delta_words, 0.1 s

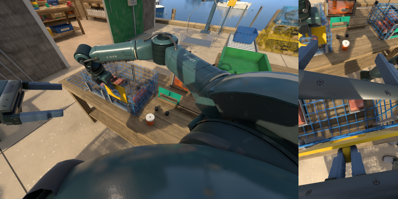R -216 381 439, 14 96 23, 85 0 -53, 11. L -274 227 208, 77 44 46, 51 2 -86, 110. Base. Head -38 48. Camera 633, 0 74 67, 100 0 0

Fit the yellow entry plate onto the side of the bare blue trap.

R right 1 down 5 away 1 tipaway 0 close 11 L right 0
